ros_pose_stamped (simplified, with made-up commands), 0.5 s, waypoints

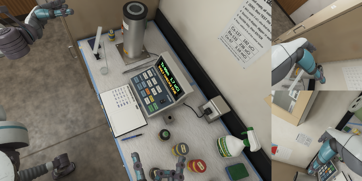R 668 -154 433, 46 89 -1, 88 -46 -13, 83, tips 21 -14 152, 22 125 154, 8 54 93. L 577 513 472, 99 11 2, 10 -93 35, 119, tips 21 13 152, 30 -130 154, 6 -130 154. Camera 571 -130 921, 23 38 -90, 91 -41 6
right_pose: {position: {x: 0.6684, y: -0.1539, z: 0.4333}, orientation: {x: -0.632, y: -0.328, z: -0.576, w: 0.402}}
right_gripper: {position: 0.0833}
right_thumb: {thumb_x: 0.0214, thumb_y: -0.0138, thumb_z: 0.1518}
right_index: {index_x: 0.0219, index_y: 0.1255, index_z: 0.1541}
right_middle: {middle_x: 0.0084, middle_y: 0.0545, middle_z: 0.0933}
left_pose: {position: {x: 0.5767, y: 0.5131, z: 0.4722}, orientation: {x: 0.679, y: 0.163, z: 0.710, w: 0.088}}
left_gripper: {position: 0.1190}
left_thumb: {thumb_x: 0.0214, thumb_y: 0.0135, thumb_z: 0.1519}
left_index: {index_x: 0.0299, index_y: -0.1296, index_z: 0.1536}
left_middle: {middle_x: 0.0058, middle_y: -0.1301, middle_z: 0.1545}

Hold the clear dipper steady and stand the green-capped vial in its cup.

right_pose: {position: {x: 0.6780, y: -0.1459, z: 0.4112}, orientation: {x: -0.645, y: -0.388, z: -0.551, w: 0.361}}
right_gripper: {position: 0.0640}
right_thumb: {thumb_x: 0.0216, thumb_y: 0.0004, thumb_z: 0.1538}
right_index: {index_x: 0.0212, index_y: 0.1118, index_z: 0.1549}
right_middle: {middle_x: 0.0084, middle_y: 0.0548, middle_z: 0.0929}
left_pose: {position: {x: 0.5808, y: 0.5133, z: 0.4638}, orientation: {x: 0.697, y: 0.095, z: 0.707, w: 0.072}}
left_gripper: {position: 0.0972}
left_thumb: {thumb_x: 0.0215, thumb_y: -0.0007, thumb_z: 0.1529}
left_index: {index_x: 0.0298, index_y: -0.1157, index_z: 0.1547}
left_middle: {middle_x: 0.0058, middle_y: -0.1153, middle_z: 0.1544}
